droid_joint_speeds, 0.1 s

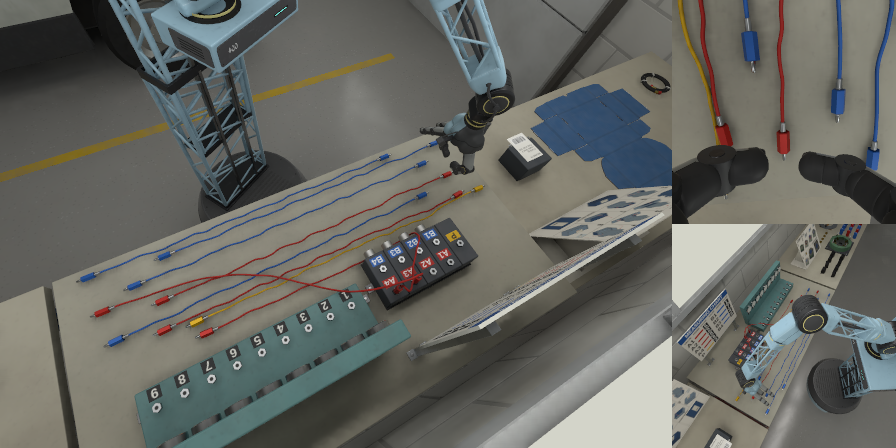R joints 2 59 21 86 -24 41 -117, 793 159 109, -2 4 -100, -82 58 4, 22, tips 0 -24 158, 30 125 157, 0 22 160, -30 125 157. Torso joints 724. Base. Camera 796 -588 907, -19 40 -89, 84 54 6

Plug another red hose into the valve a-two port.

[-0.07, 0.11, -0.03, -0.07, -0.02, -0.05, 0.04, 0.85, 0.000, 0.000, 0.000, 0.000, 0.000, 0.000, 0.000, 0.000, 0.000, 0.000, 0.000, 0.000, 0.001, 0.000, 0.000, 0.00]
